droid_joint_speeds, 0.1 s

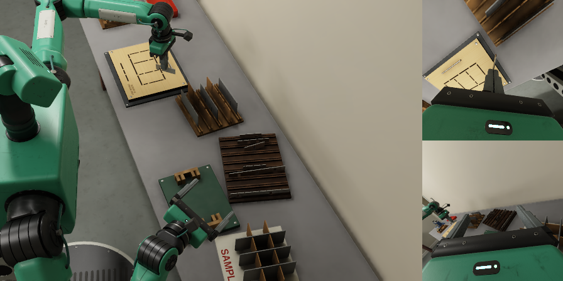R joints 17 41 -6 143 -122 51 26, 491 -153 291, 68 72 -10, 66 -67 -33, 110. L joints 66 95 -64 115 -88 91 -8, 414 540 150, 0 1 -100, -49 -87 -1, 1. Torso joints 579. Base. Camera 380 -934 1399, 9 66 -75, 99 -13 1

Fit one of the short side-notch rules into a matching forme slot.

[0.00, 0.00, 0.00, 0.00, 0.00, 0.00, 0.00, 0.00, -0.09, 0.40, -0.11, -0.08, 0.10, -0.24, 0.49, 1.00, 0.000, 0.000, 0.000, 0.00]
